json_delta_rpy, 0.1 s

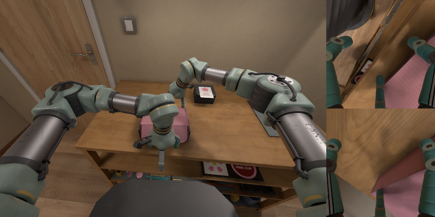R 655 -27 80, 22 32 -92, -97 -1 -24, 142, tips 0 -82 147, 71 40 147, -73 40 146. L 373 8 52, -1 0 -100, 52 85 0, 108, tips 0 61 147, 55 -31 146, -53 -33 147. Base. Head 1 42. Camera 109 1 529, 74 1 -67, 2 -100 0

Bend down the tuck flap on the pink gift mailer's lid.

{"right": {"index": {"index_x": -0.4, "index_y": 1.0, "index_z": -0.5}, "middle": {"middle_x": 1.0, "middle_y": 0.0, "middle_z": -0.5}}, "left": {"position": {"x": 8.9, "y": 0.0, "z": 9.6}, "grip": 0.78}}
